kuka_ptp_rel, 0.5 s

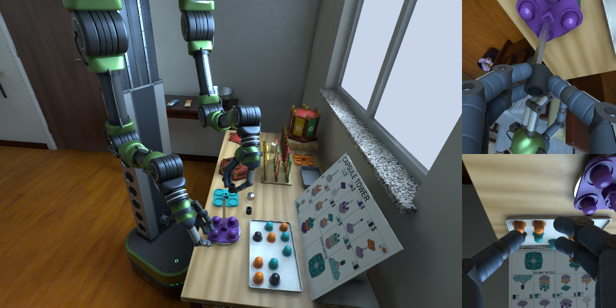R joints 16 -10 117 -8 -59 -129, 510 -303 141, 41 28 -87, -57 82 0, 31, tips 0 -25 145, 12 23 146, -12 23 146. L joints -33 17 100 7 -77 -146, 497 -139 212, -20 -42 -88, 97 -18 -14, 15, tips 0 16 145, 12 -15 147, -12 -17 147. Torso joints 644. Base. Camera 809 -675 722, -44 73 -53, 85 53 3

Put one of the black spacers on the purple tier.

R: GRIP(30.6)
L: PTP_REL {A1 -1.38, A2 0.40, A3 -1.53, A4 0.42, A5 1.19, A6 -0.76}
L: GRIP(0.5)
